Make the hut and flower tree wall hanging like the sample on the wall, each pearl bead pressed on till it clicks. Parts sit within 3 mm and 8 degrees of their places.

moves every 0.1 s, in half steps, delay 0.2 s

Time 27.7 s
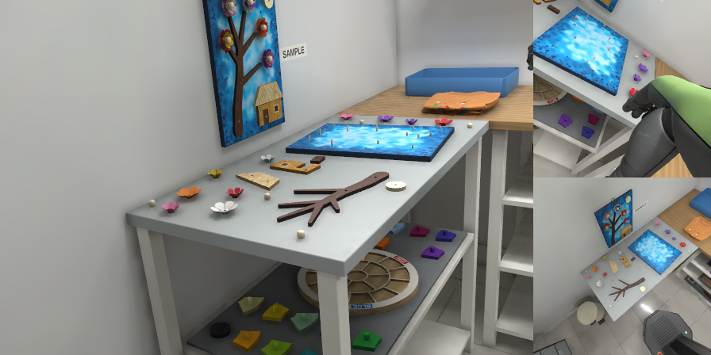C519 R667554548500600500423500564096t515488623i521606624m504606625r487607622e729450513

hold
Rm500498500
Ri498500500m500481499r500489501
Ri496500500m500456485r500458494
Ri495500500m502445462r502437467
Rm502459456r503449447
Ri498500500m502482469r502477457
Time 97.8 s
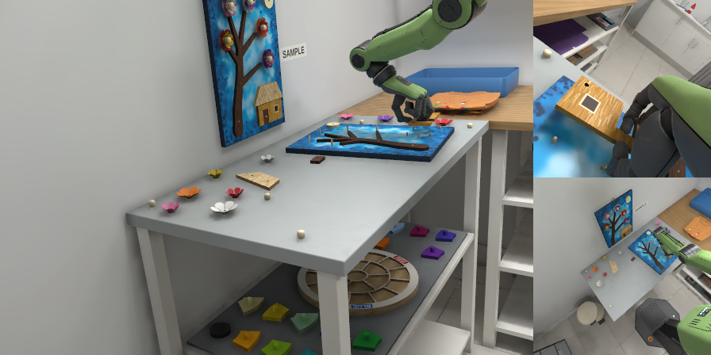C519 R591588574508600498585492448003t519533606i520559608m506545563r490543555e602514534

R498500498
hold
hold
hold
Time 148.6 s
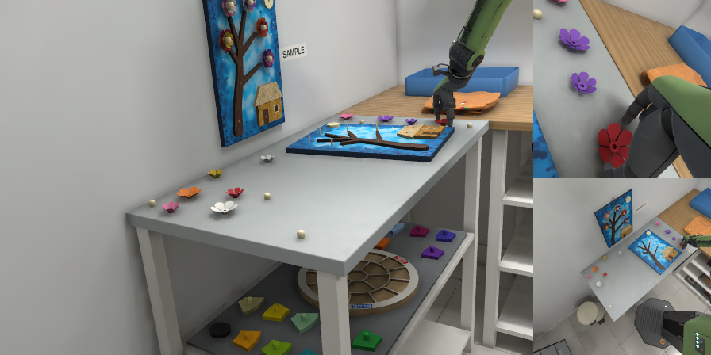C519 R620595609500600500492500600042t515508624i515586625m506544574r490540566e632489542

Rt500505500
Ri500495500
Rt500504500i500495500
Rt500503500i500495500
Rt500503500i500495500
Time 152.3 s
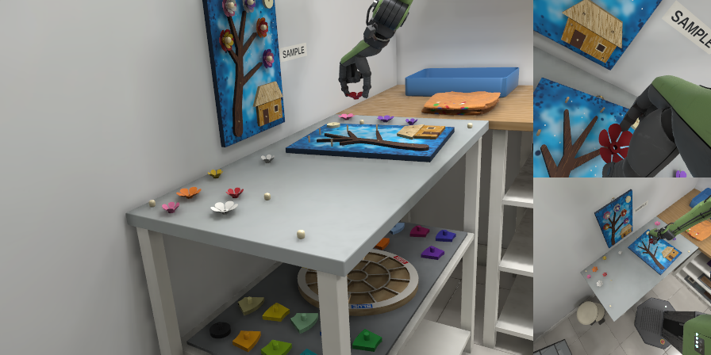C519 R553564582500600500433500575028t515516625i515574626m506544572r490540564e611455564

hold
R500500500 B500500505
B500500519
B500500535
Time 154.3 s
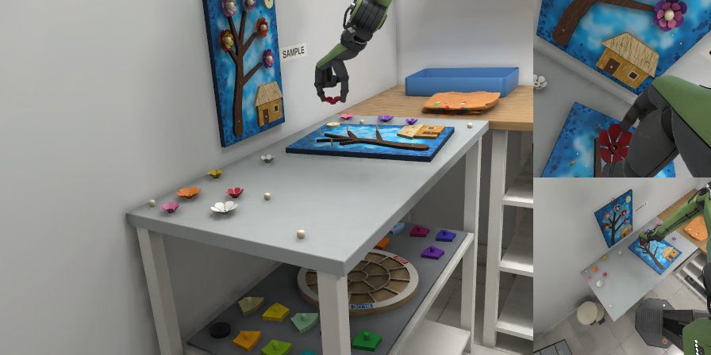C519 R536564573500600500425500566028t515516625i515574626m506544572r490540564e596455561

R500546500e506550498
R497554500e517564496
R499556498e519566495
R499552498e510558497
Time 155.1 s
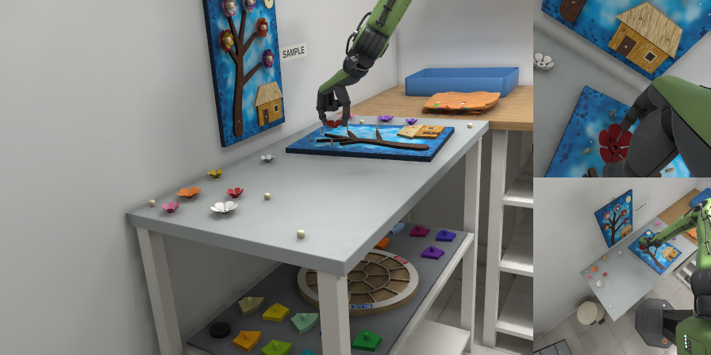C519 R537581573499600500425499566028t515516625i515574626m506544572r490540564e599474561

hold
hold
hold
R494504489500490500500
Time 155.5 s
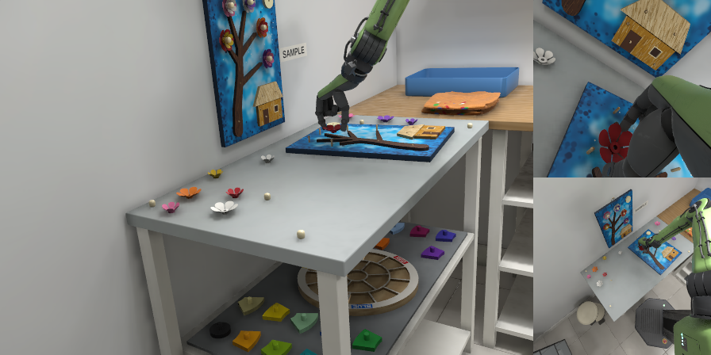C519 R536583573500600500425500566028t515516625i515574626m506544572r490540564e596474561

R489506480500480497500
R487508477499474498500
R489510480500476500500
R494510487501484502500
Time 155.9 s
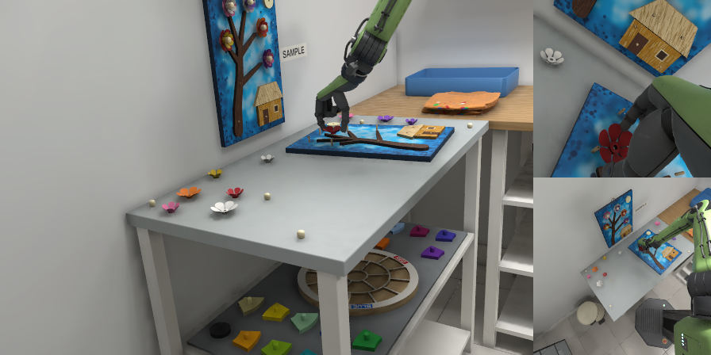C519 R535584571501600500420501560028t515516625i515574626m506544572r490540564e597475561

R498510494
hold
R500502500
hold
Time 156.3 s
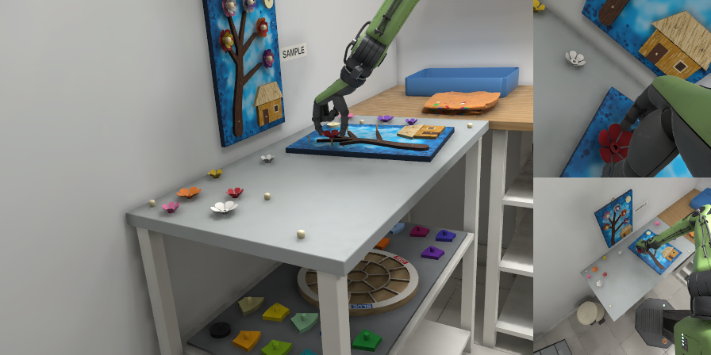C519 R534585568501600500414500550028t515516625i515574626m506544572r490540564e601480560

hold
R500504500
R500514500e500514500
R500524500e502524499
R500522500e502524499
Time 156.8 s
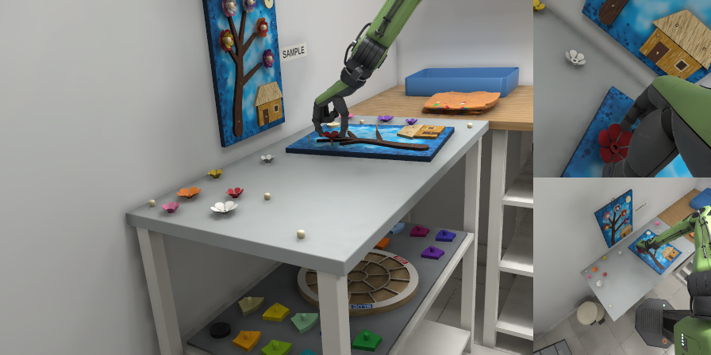C519 R534587569500600500414500550028t515516625i515574626m506544572r490540564e601481560

hold
hold
hold
R502500499
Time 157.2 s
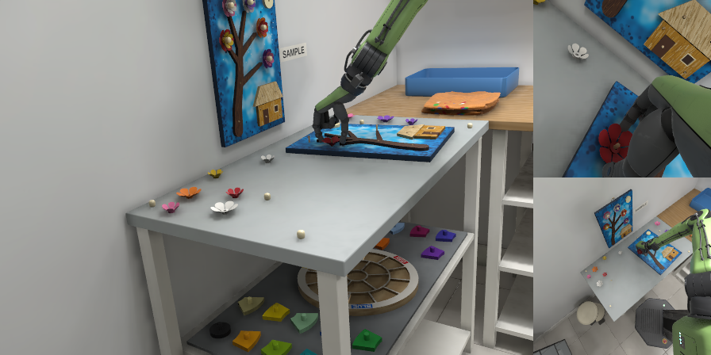C519 R534590569500600500414500550028t515516625i515574626m506544572r490540564e601485560

hold
Rt500501500m500500499
Rt500501500i500499500m500500499
Rt500499500i500501500m500500501
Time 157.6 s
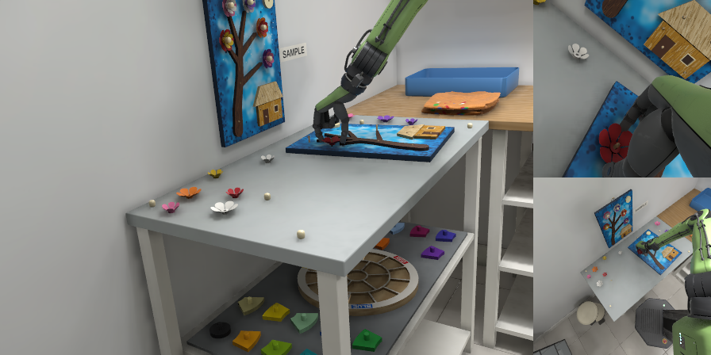C519 R534590569500600500414500550028t515516625i515574626m506544572r490540564e601484560

Rt500497500i500503500m500500501
Rt500496500i500504500
Rt500495500i500505500
Rt500492500i500510500m500500501r500500501
Rt500495500i500508500r500500502
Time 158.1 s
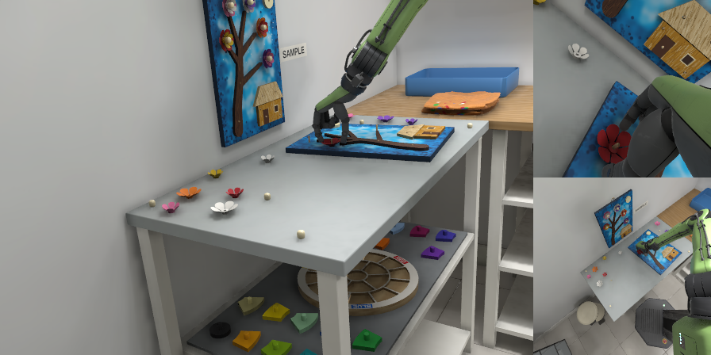C519 R534590569500600500414500550031t515514625i515577626m506544572r490540564e601484560

Rm500500501
Rm500500501
R500498500500502500500
R500492500500508500500
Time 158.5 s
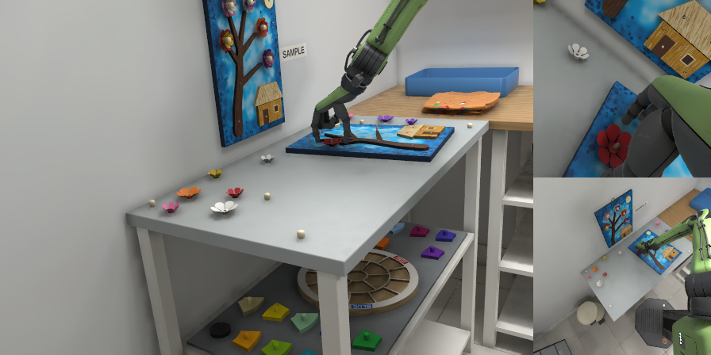C519 R534590569500600500414500550042t515507625i515586626m506544573r490540566e601485560

R499486498500516500500
R500482497500520500500
R500480500500520500500
R496476501504524505500
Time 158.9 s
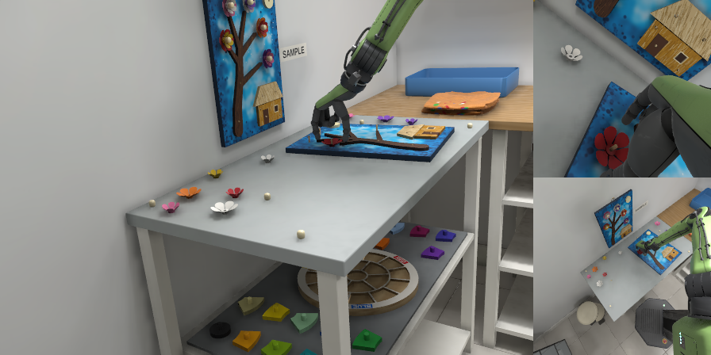C519 R534588568500600500418500557043t515507625i515586626m506544574r490540566e599482560

R490472500509528508500
R482470497513528513500
R473476489517524515500
R459492466514520511500
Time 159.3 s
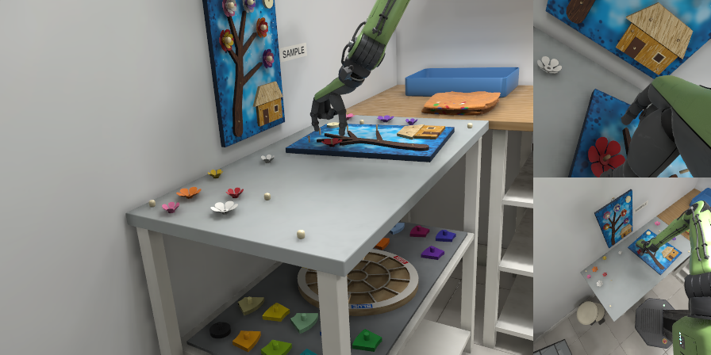C519 R533584569497600503428496569043t515507625i515586626m506544574r490540566e594477562

R446506440507516505500
R437512425500510500500
R432512423496502495500
R432510423493498495500
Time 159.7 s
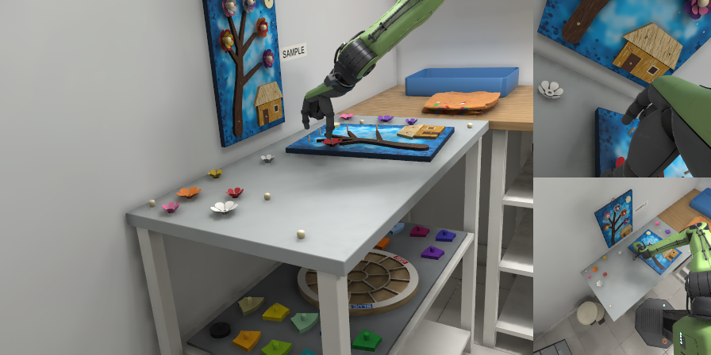C519 R523582560491599513441484579043t515507625i515586626m506544574r490540566e604498555

R434508425491496495500
R435506427491494495500
R433506428491494495500
R428508437489494493500
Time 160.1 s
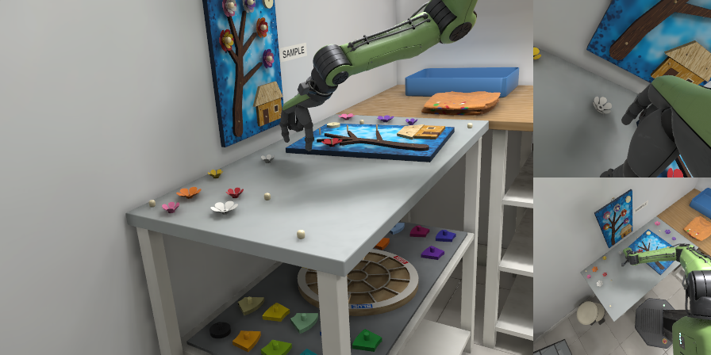C519 R509584544495600508440491579043t515507625i515586626m506544574r490540566e599521539

R426510447491494495500
R452508469493496498500
R483502488497498500500
hold
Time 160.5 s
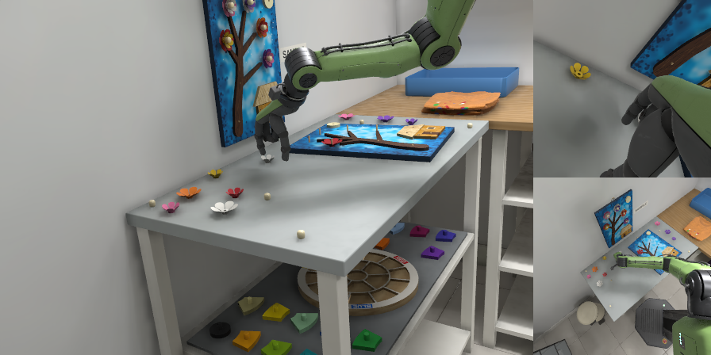C519 R496586532500600501436499577043t515507625i515586626m506544574r490540566e586532524

hold
R501500502
hold
R500502503
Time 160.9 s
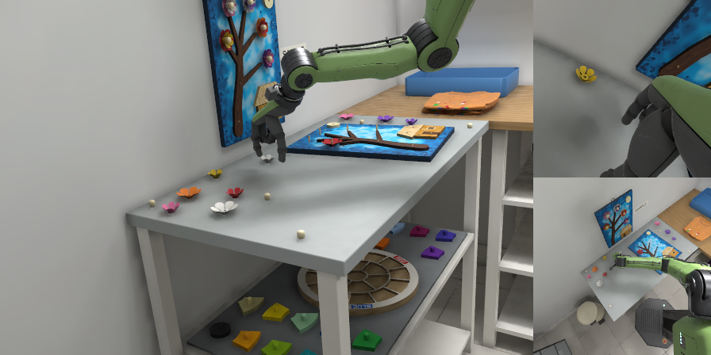C519 R494586531500600500436500577043t515507625i515586626m506544574r490540566e584533523

hold
R501500502
hold
hold
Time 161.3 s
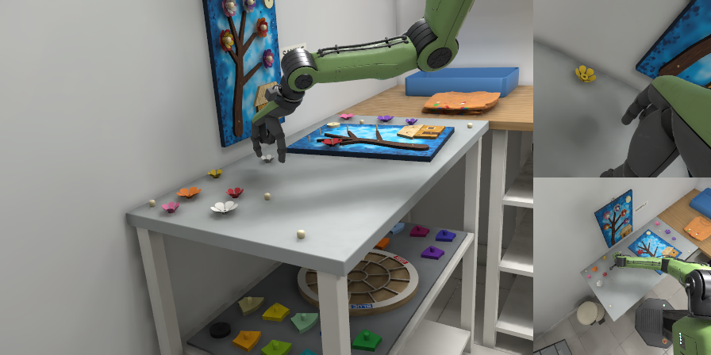C519 R494587531500600500436500577043t515507625i515586626m506544574r490540566e584533523

B500500504
B500500516
B500500533
B500500549
R498500497 B500500561
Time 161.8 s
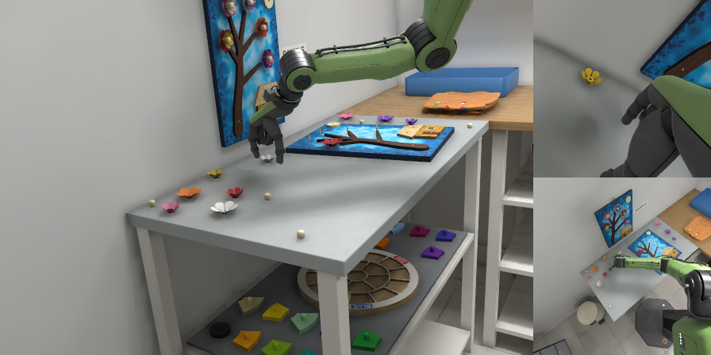C519 R491587527500600500434500575043t515507625i515586626m506544574r490540566e583533522

B500500568
R499498498 B500500570
B500500565
B500500556
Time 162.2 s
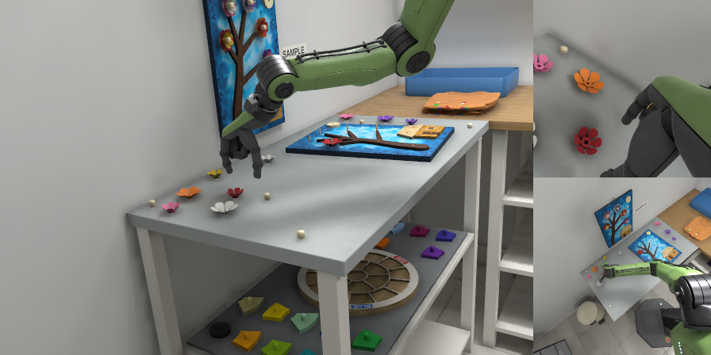C519 R477587502500600500421500561043t515507625i515586626m506544574r490540566e569533514

B500500543
B500500528
R501500502
R501500504
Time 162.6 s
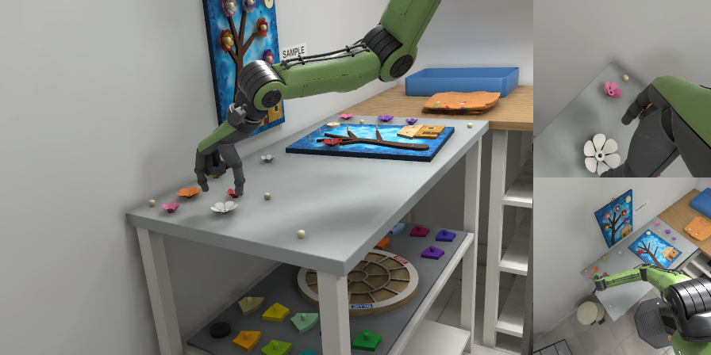C519 R469586480500600500413500550043t515507625i515586626m506544574r490540566e557533504

hold
hold
hold
R500502500
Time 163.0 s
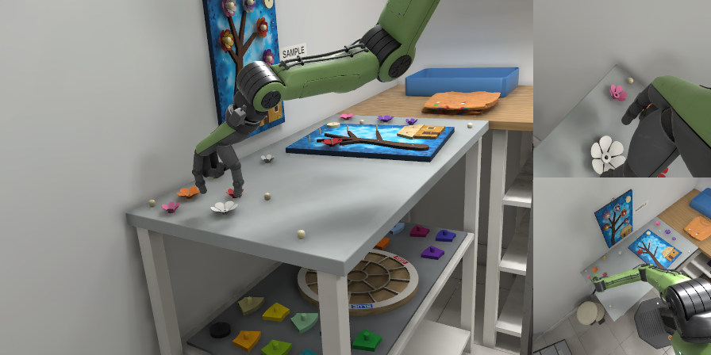C519 R469586478500600500412500548043t515507625i515586626m506544574r490540566e556533503

R504516505500496500500
R507530508502490499500
R506534506502490499500
R501530502500492500500
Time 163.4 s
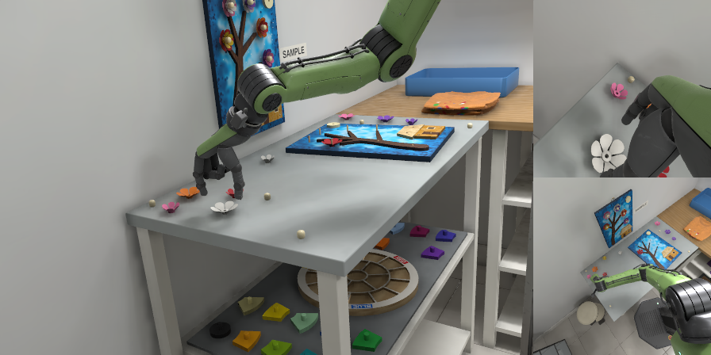C519 R469589479500600500411500546043t515507625i515586626m506544574r490540566e556533503

R500524500
R500516500498496501500
R500508500500498500500
hold
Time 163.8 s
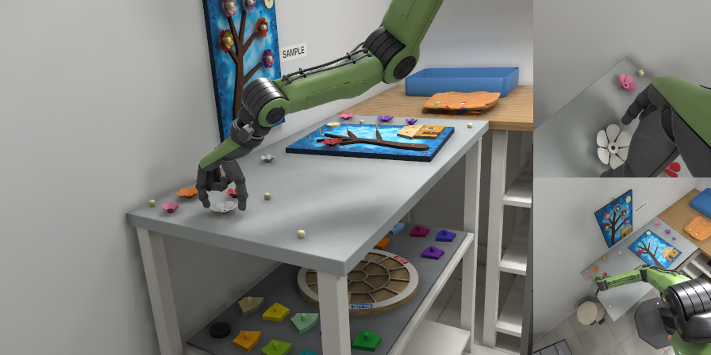C519 R470594479500600500409500542043t515507625i515586626m506544574r490540566e558533503

hold
Rt500503500i500498500
Rt500504500i500497500
hold
Rt500503500i500497500
Rt500503500i500497500
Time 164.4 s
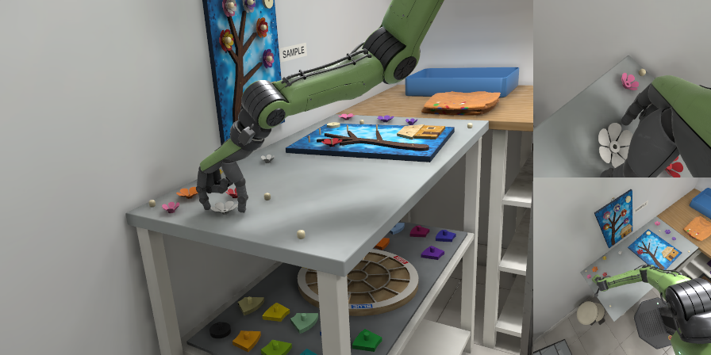C519 R470595479500600500409500541040t515509625i515585626m506544574r490540566e558534503

Rt500503500i500497500
Rt500503500i500496500
Rt500503500i500495500
Rt500504500i500495500
Rt500504500i500494500
Rt500504500i500494500
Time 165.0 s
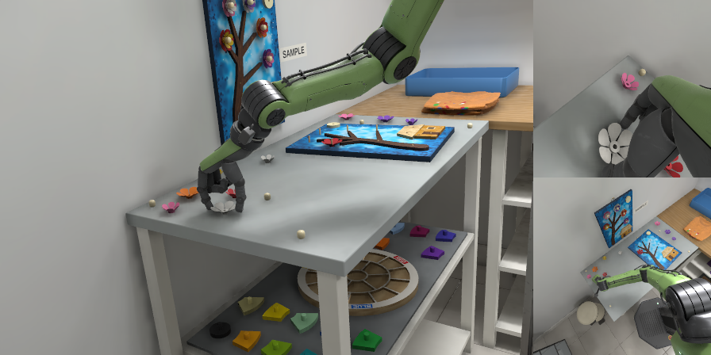C519 R470595479500600500409500541031t515514625i515579626m506544574r490540566e558534503

Rt501500500i500497500
Rt500502499i500497499m500500499r500500499
Ri500498499m500500498
Rt500504499i500497499r500500498
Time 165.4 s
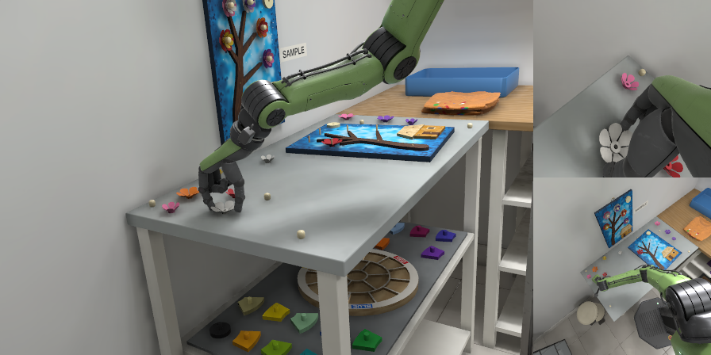C519 R469595479500600500409500541027t515516625i515574626m506544574r490540566e558534503

Rt500504500
hold
hold
hold
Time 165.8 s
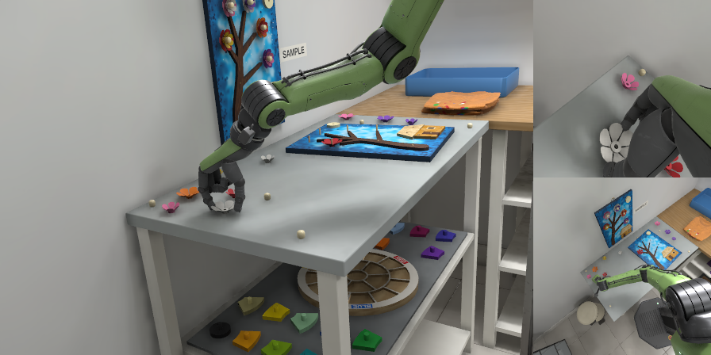C519 R469595479500600500409500541026t515517624i515574625m506544572r490540564e558534503

R501498497
hold
R501500497
hold
hold
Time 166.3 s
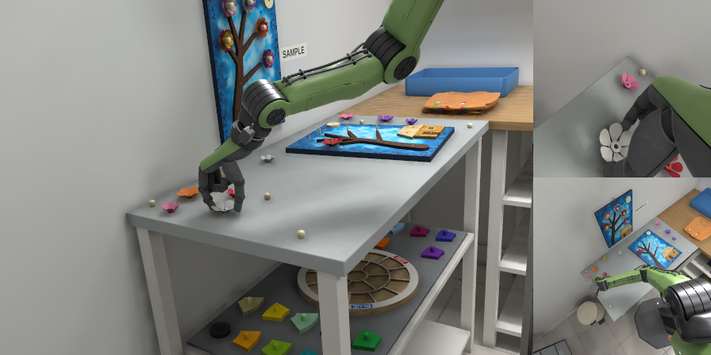C519 R470595479500600500409500541026t515518624i515573625m506544572r490540564e558534503

hold
R500488500500504500500
R500472500500510500500
R497442499500520500500
R499424498500528500500
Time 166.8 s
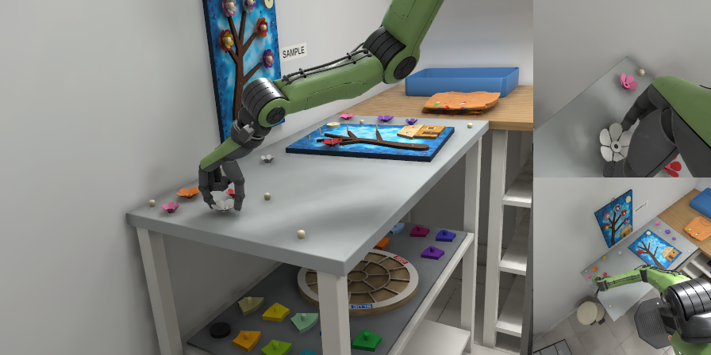C519 R470593479500600500410500543026t515518624i515573625m506544572r490540564e558534503

R500444500500520500500
hold
hold
R500500500500500500500
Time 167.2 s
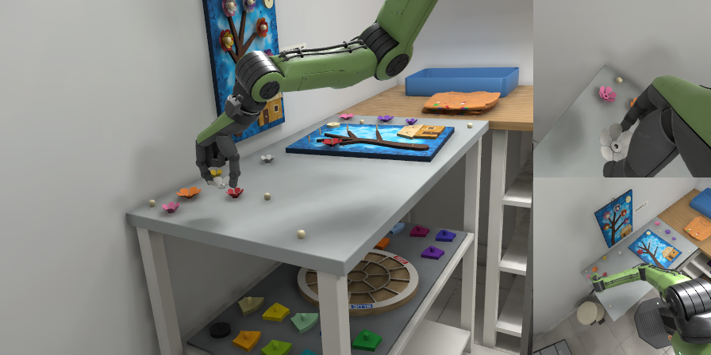C519 R470582479500600500417500555025t515518624i515573625m506544572r490540564e555532504

hold
B500500494
B500500483
B500500470
R501500502 B500500458
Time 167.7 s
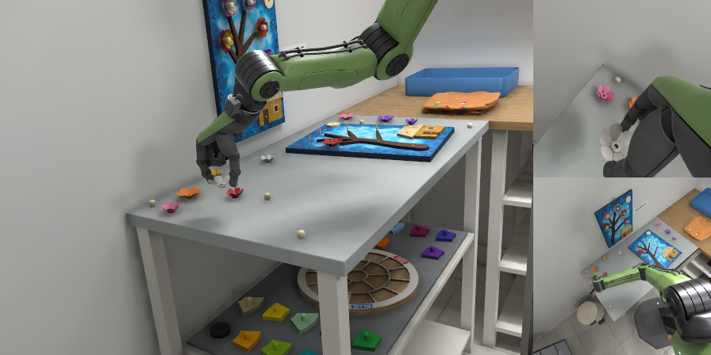C519 R470582480500600500417500556025t515518624i515573625m506544572r490540564e555532504

B500500448
R503500501 B500500439
R503500501 B500500432
B500500426
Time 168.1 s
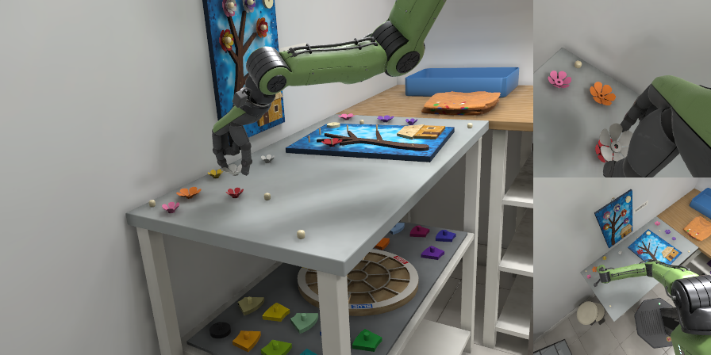C519 R477582500500600500425500567025t515518624i515573625m506544572r490540564e563532512

R501500502 B500500422
B500500420
B500500421
B500500424
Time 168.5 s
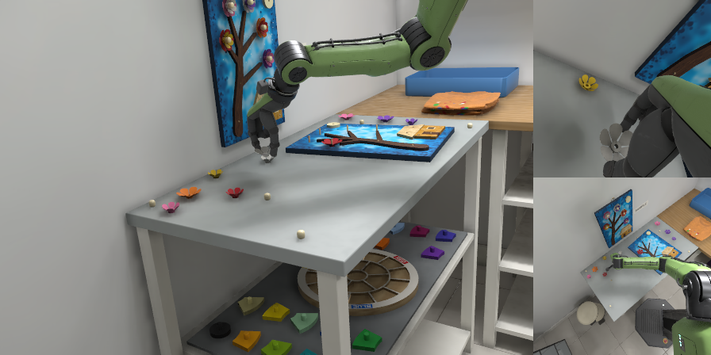C519 R494582531500600500442500581025t515518624i515573625m506544572r490540564e580532523

B500500429
B500500435
B500500442
B500500452
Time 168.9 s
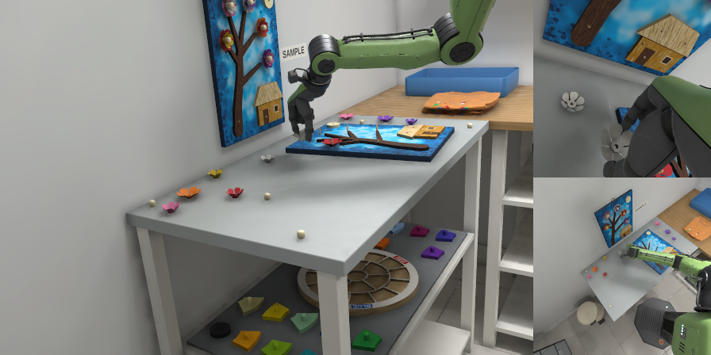C519 R514582554500600500459500591025t515518624i515573625m506544572r490540564e600532530

R498498499 B500500463
B500500475
B500500487
R497500498
